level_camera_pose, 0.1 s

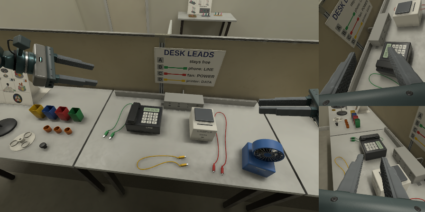R 353 347 333, -83 40 39, 47 10 88, 36. L -257 304 458, 69 54 48, 33 35 -88, 66. Base. Camera 720, 0 72 69, 100 0 0
R588587333417540539547510588036 L436576364569554548533535412066 B500500500

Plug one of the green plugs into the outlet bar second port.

R590597349424537554561513578036 L436581365557570543512545411053
